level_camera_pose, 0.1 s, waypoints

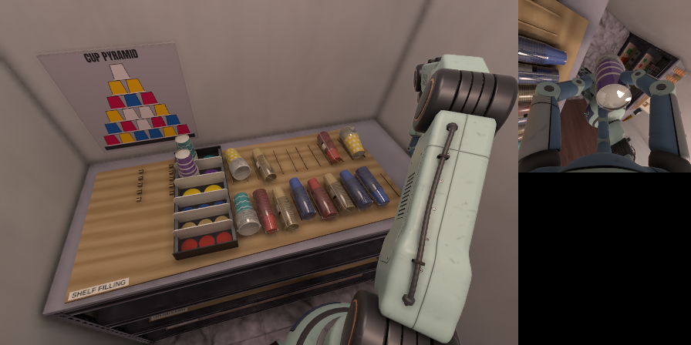R 503 513 477, 13 82 -55, 19 -57 -80, 52, tips 0 -29 145, 33 15 146, -33 16 146. Base. Camera 737, 0 75 66, 100 0 0
R626628369513582445519443420052t500500500i500500500m500500500 B500500500

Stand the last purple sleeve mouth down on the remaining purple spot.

R613628373513583446519444419038i491499499m509499498
